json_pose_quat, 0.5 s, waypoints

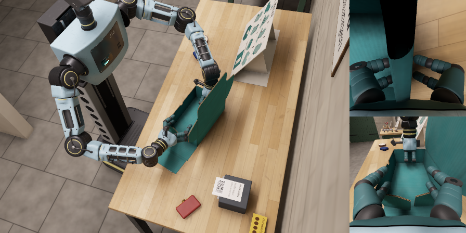R 493 -91 898, 12 97 -21, 99 -13 0, 77, tips 19 -47 131, 19 46 131, -19 49 131, -19 -47 131. L 532 135 800, 0 -3 -100, 11 99 -3, 18, tips 19 17 109, 19 -17 109, -19 -17 109, -19 17 109. Base. Camera 931 -696 2119, -33 43 -84, 87 47 -10
{"right": {"position": [0.493, -0.091, 0.898], "rotation": [0.416, -0.585, -0.513, -0.470], "gripper": 0.077, "thumb": [0.019, -0.047, 0.131], "index": [0.019, 0.046, 0.131], "middle": [-0.019, 0.049, 0.131], "ring": [-0.019, -0.047, 0.131]}, "left": {"position": [0.532, 0.135, 0.800], "rotation": [0.001, 0.057, 0.998, -0.015], "gripper": 0.018, "thumb": [0.019, 0.017, 0.109], "index": [0.019, -0.017, 0.109], "middle": [-0.019, -0.017, 0.109], "ring": [-0.019, 0.017, 0.109]}, "base": [0.000, 0.000, 0.000]}

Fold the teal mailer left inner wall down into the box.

{"right": {"position": [0.494, -0.091, 0.892], "rotation": [0.417, -0.584, -0.514, -0.470], "thumb": [0.019, -0.047, 0.132], "index": [0.019, 0.047, 0.131], "middle": [-0.019, 0.046, 0.131]}, "left": {"position": [0.531, 0.136, 0.784], "rotation": [-0.004, 0.056, 0.998, -0.011], "gripper": 0.009, "thumb": [0.019, 0.012, 0.109], "index": [0.019, -0.012, 0.109], "middle": [-0.019, -0.012, 0.109], "ring": [-0.019, 0.012, 0.109]}}
